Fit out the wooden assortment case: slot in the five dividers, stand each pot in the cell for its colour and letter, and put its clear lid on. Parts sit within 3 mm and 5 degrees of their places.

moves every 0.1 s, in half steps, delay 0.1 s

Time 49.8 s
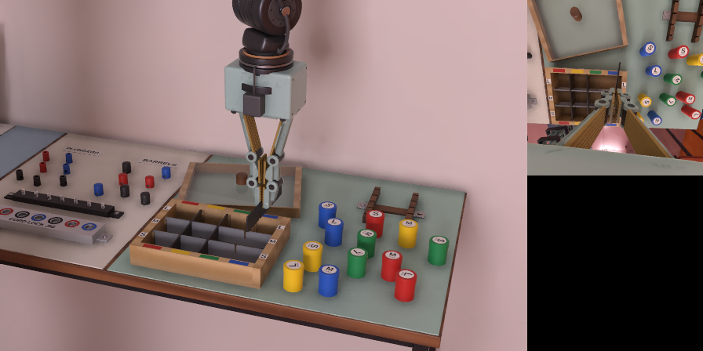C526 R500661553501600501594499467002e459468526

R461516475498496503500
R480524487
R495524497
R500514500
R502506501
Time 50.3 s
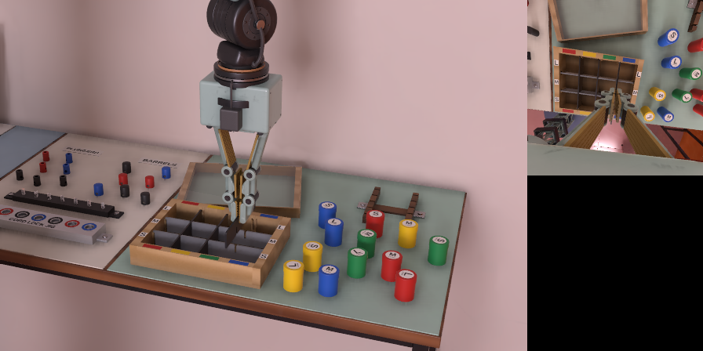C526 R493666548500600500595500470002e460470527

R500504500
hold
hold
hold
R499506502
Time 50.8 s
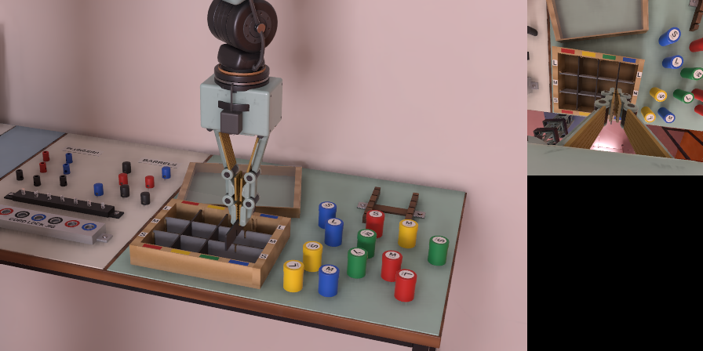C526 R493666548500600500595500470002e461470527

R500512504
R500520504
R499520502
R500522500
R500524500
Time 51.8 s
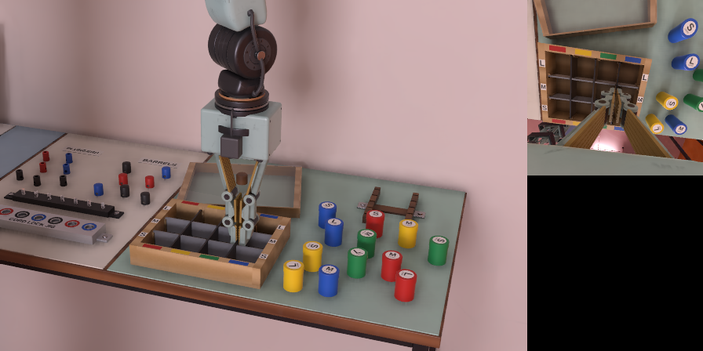C526 R493678549500600500595500470002e467480532

hold
hold
R500502500500500500510
R500504500500500500506
hold
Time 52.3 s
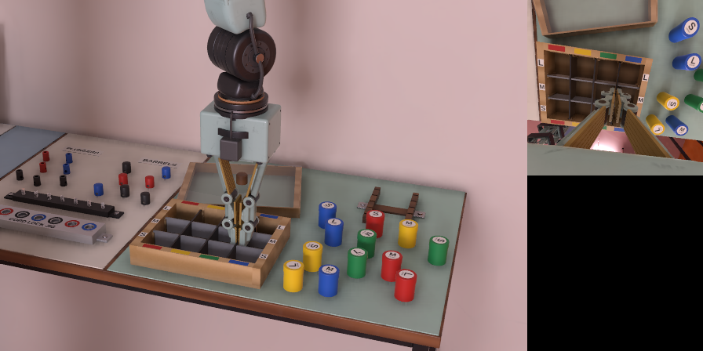C526 R493678549500600500595500470012e468480532

hold
R500490500
R500478500
R504456498500504500500
R508434491500510500500
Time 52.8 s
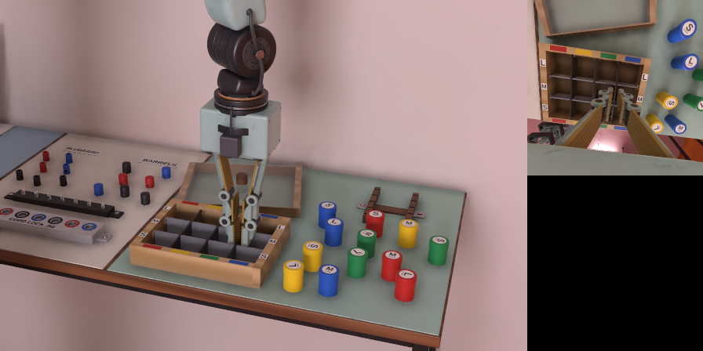C526 R493674549500600500595500469012e465476530

R516436482500518500500
R523462475499530502500
R531490470499536502538
R532500466499538502500
R530500465500538500500
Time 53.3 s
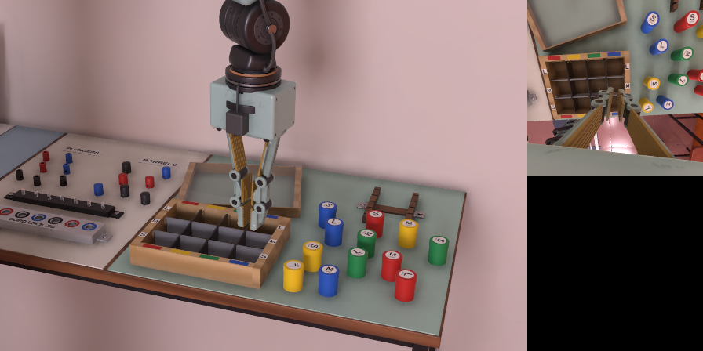C526 R499665542500600500584500446012e464470521

R532502466498538499500
R531502467498538499500
R531500467498538499500
R532498466498538499500
R532500466498538499500
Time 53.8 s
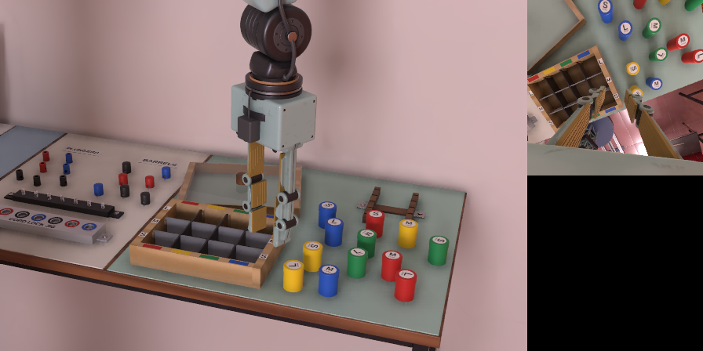C526 R507665534499600500561500420050e469471514

R533500464498532499500
R540502457498520499500
R538506460501510498500
R526518474
R510520488498500499500
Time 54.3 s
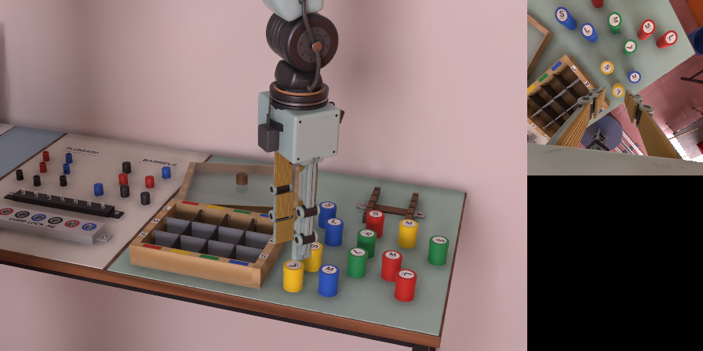C526 R516667524499600501546501411050e474473507

R502514497
R500506500
hold
hold
hold
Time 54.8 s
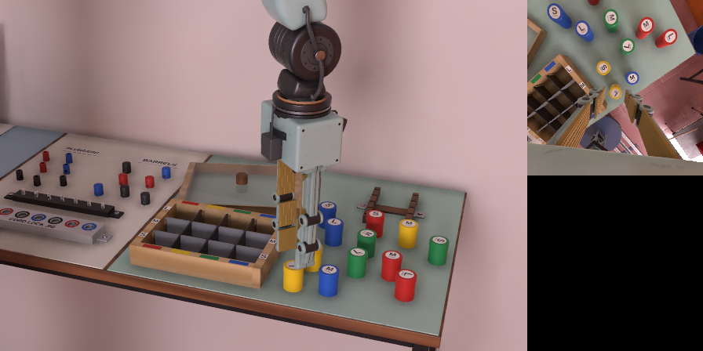C526 R516669524500600500546500411050e476475508

R499512497
R499524497
R499528497
R498522499
R500512500
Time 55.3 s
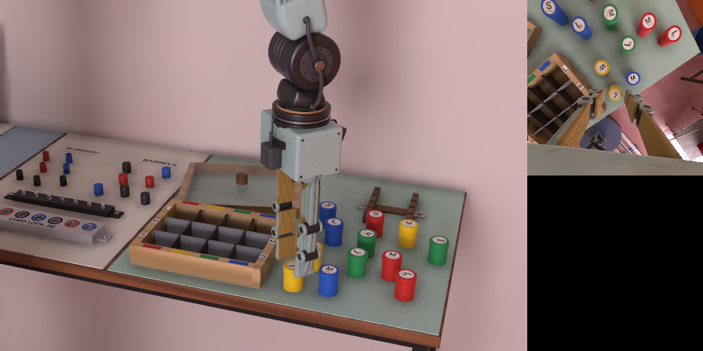C526 R516673524500600500546500411050e478478509

hold
R500500500501500498500
R500500500501500498481
hold
hold
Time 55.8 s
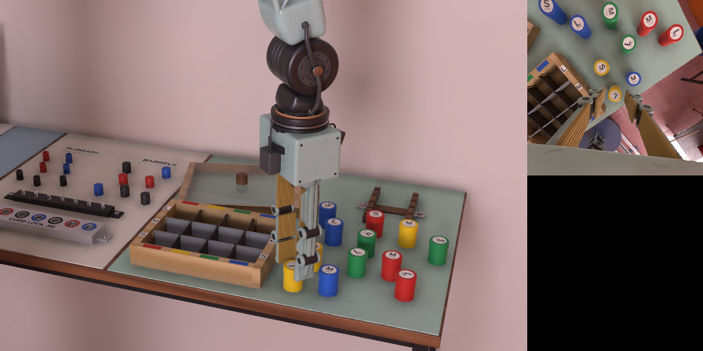C526 R516674524500600500546500411043e479479509

hold
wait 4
R500484500
R500464500
R497432501
R492416509
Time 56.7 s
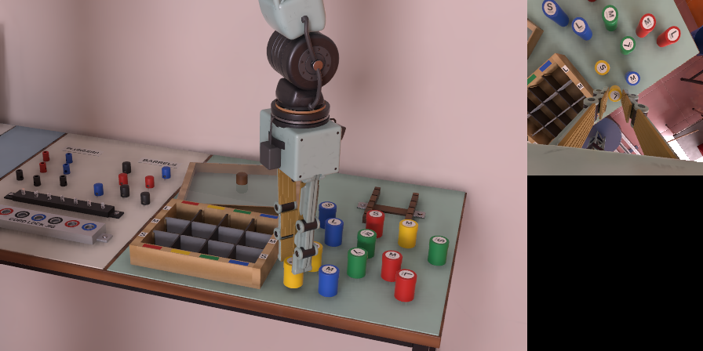C526 R516669524501600500546500411034e474473507

R467428536
R444458564
R430486583
R424496589
R423500590
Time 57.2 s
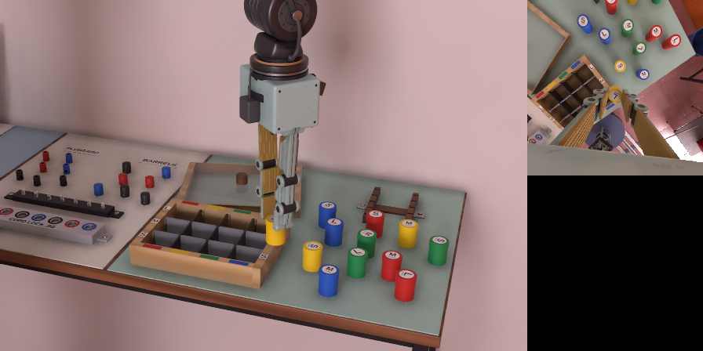C526 R504657537501600500546499411034e459464516

R423500590
R423500586
R424502584
R433504578
R443504566
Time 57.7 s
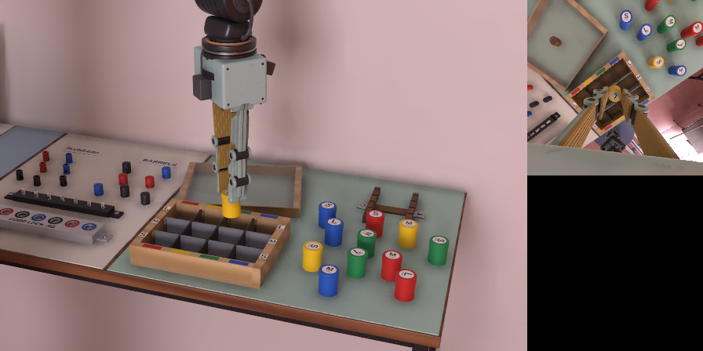C526 R485657559502600499546498411034e447463532

R463512543
R479522525
R493520510
R498510503
hold
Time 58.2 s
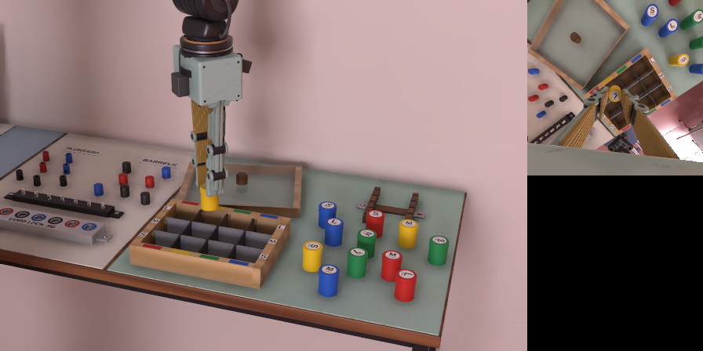C526 R478660567501600499546499411034e446466538

R500502500
hold
hold
R500510500
R499524502
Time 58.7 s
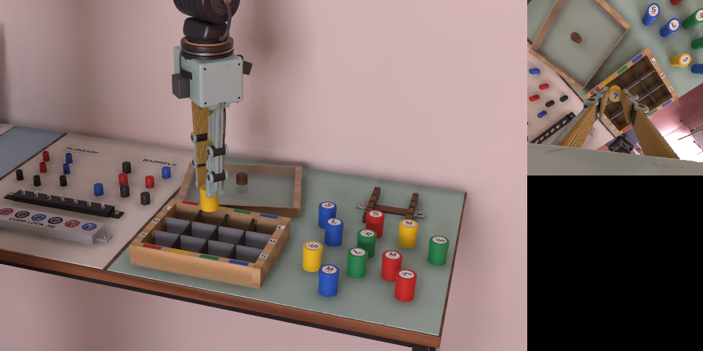C526 R478660567500600500546500411034e446466538

R499540502
R499546502500502500500
R500542500
R500534500
R500522500
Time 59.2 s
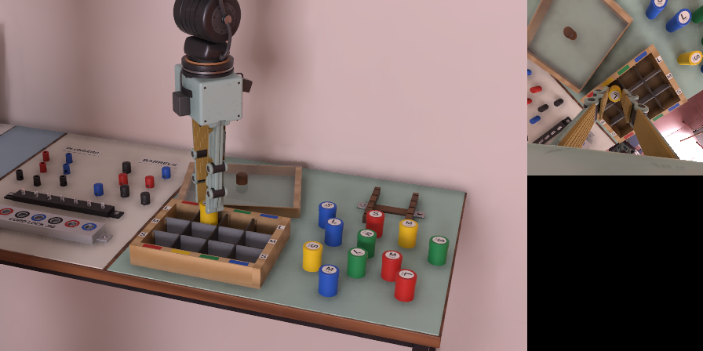C526 R478670567500600500546500411034e452474543

R500514500
R500506500
hold
hold
R500502500500500500516
hold
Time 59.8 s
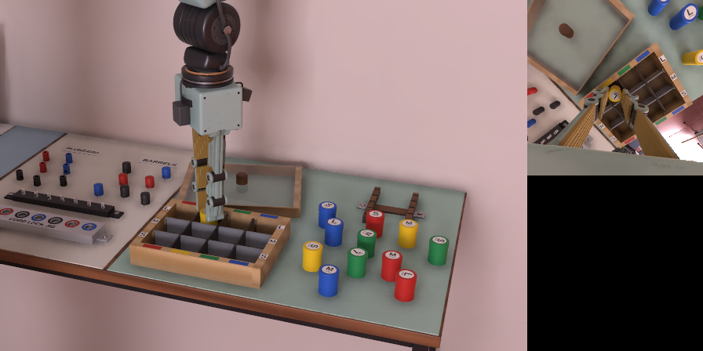C526 R478673567500600500546500411034e453475544

hold
hold
hold
hold
R500490500
R500476500
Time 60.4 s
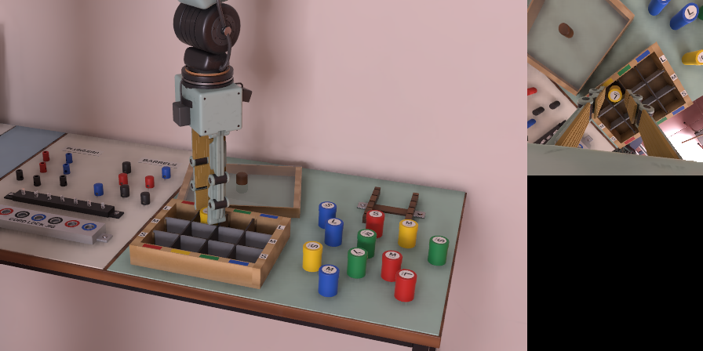C526 R478673567500600500546500411050e453475544

R515464491
R543464473
R573474457
R591486447
R597498441
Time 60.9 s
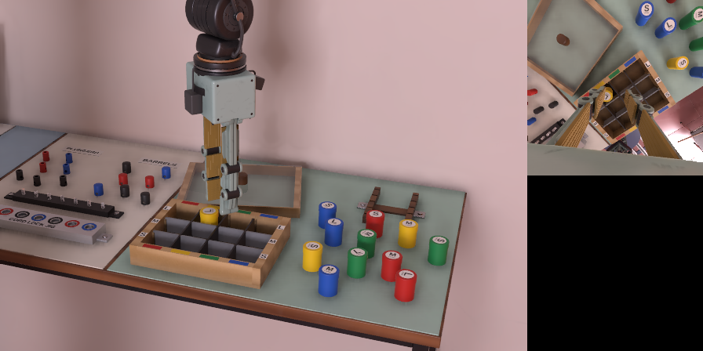C526 R488665561500600500546500411050e457471533

R600502441
R600500441
R599500442
R591502444
R581504452
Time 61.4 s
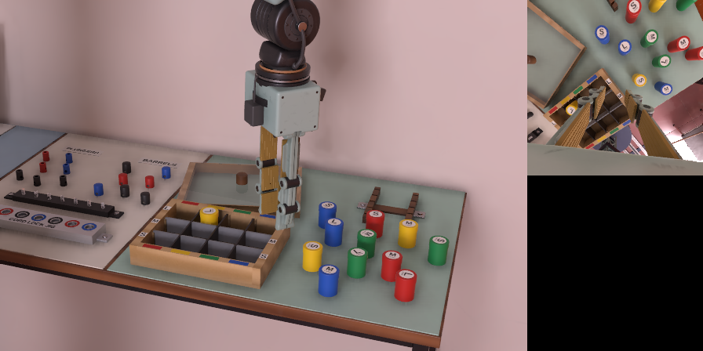C526 R516665545498600501546502411050e470475519

R562508464
R537518479
R515522491
R504516498
hold
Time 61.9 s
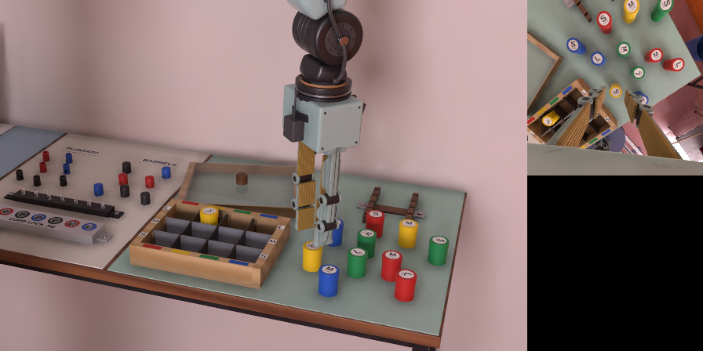C526 R525669540499600500546501411050e477479516

hold
R500500500
hold
hold
R500512500
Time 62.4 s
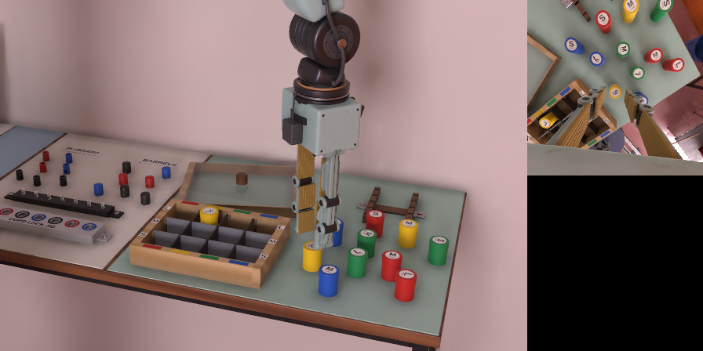C526 R525669540500600500546500411050e476479516

R500524500
R500530500
R500522500500498500500
R500512500
hold
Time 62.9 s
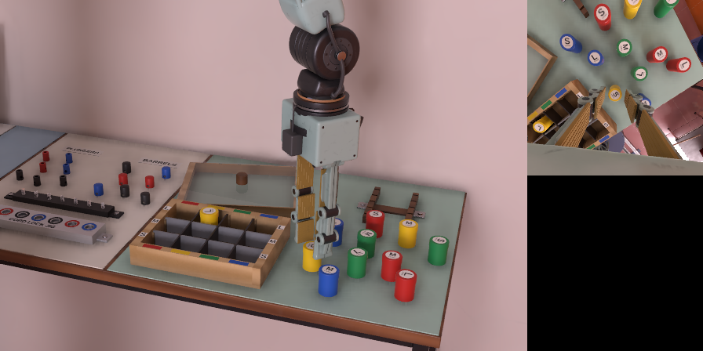C526 R525674540500600500546500411050e479483518

hold
R500500500500500500481
hold
hold
hold
hold
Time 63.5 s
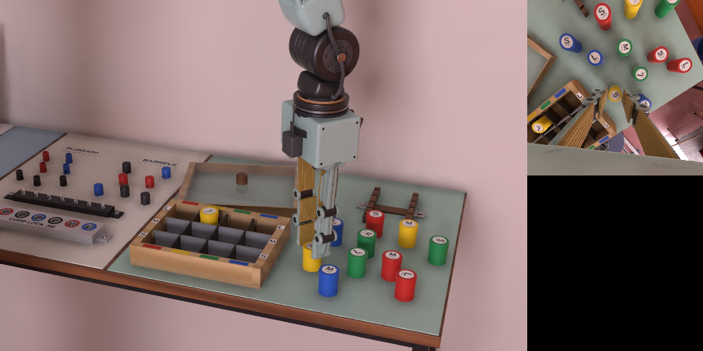C526 R525674540500600500546500411034e479483518

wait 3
R500486500
R500466500
R498434499
R490418501
R458428502
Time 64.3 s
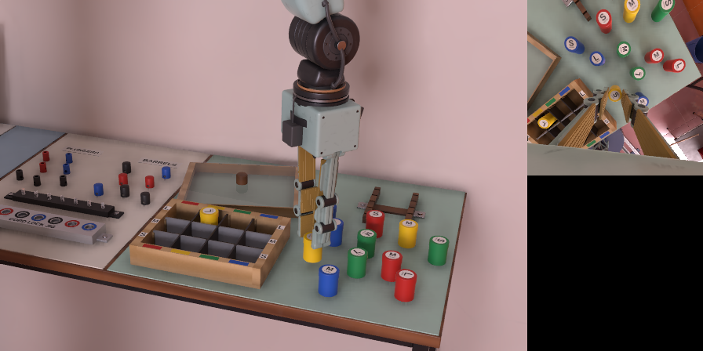C526 R525665540500600500546500411034e472475515

R420454503
R397482505
R387494506
R387502506
R385502504
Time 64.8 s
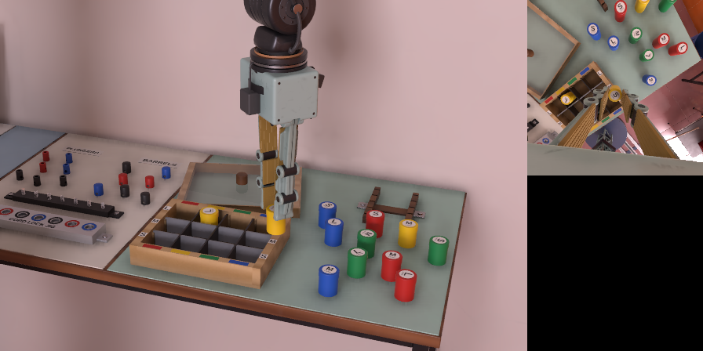C526 R503657541502600500546499411034e458464517

R387500506
R390500505
R404500505
R420504503
R447514501
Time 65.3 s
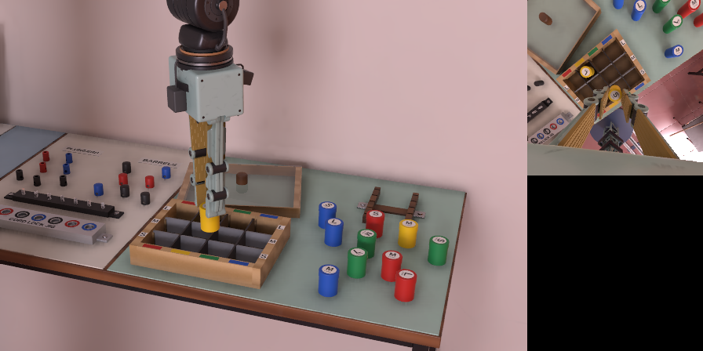C526 R476656542502600500546499411034e447459523

R471522500
R488520500
hold
R500502500
hold
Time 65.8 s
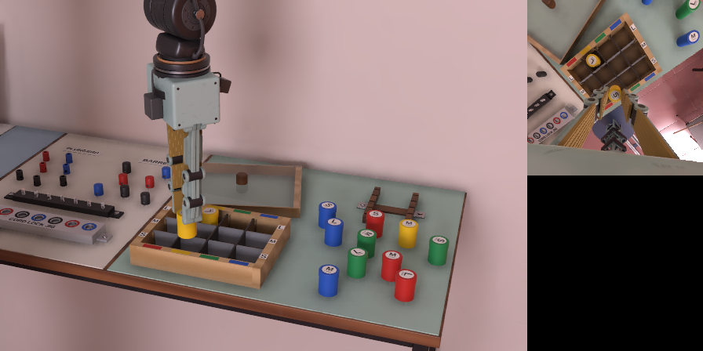C526 R470660542500600500546500411034e448461526

hold
hold
R500512500
R499524502
R499538502
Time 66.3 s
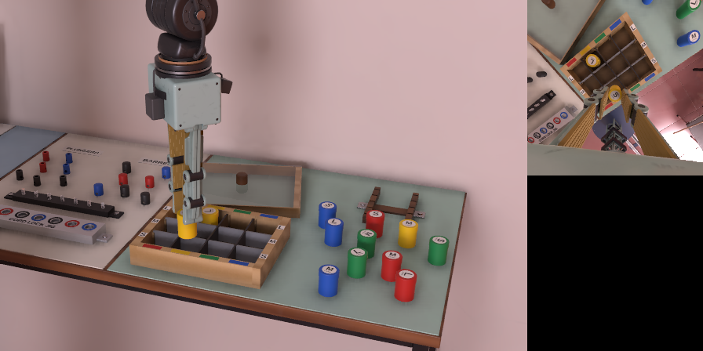C526 R470662542500600500546500411034e450463527

R498544499
R500544500
R500534500
R500522500
R500514500
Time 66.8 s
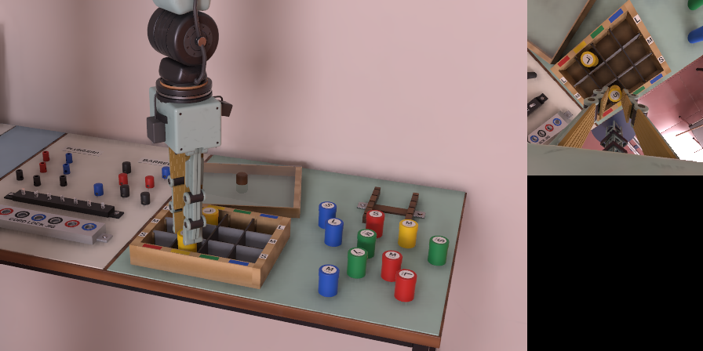C526 R470671542500600500546500411034e457471532

R500508500
hold
hold
R500502500500502500516
hold
